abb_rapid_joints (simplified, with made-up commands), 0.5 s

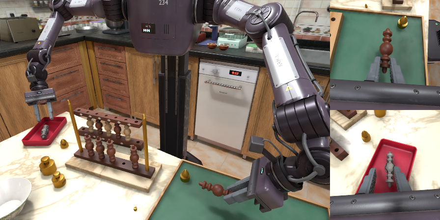R joints 77 93 -118 100 -14 23 54, 436 -392 66, 49 51 -70, 72 -70 0, 36. L joints 86 37 -137 34 -41 75 17, 581 375 95, -6 -63 -78, -100 9 0, 18. Torso joints 750. Base. Camera 948 348 512, -82 -32 -48, -36 93 -1
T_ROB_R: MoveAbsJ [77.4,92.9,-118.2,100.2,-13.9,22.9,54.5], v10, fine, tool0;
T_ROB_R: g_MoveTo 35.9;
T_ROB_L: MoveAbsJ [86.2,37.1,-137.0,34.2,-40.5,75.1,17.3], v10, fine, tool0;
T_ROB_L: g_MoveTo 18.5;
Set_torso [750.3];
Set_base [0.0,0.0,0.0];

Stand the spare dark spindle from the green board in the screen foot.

T_ROB_R: MoveAbsJ [79.2,95.6,-114.1,102.6,-21.5,23.9,52.3], v60, fine, tool0;
T_ROB_R: g_MoveTo 54.9;
T_ROB_L: MoveAbsJ [98.0,42.7,-135.2,51.1,-48.3,62.1,12.3], v150, fine, tool0;
T_ROB_L: g_MoveTo 0.0;
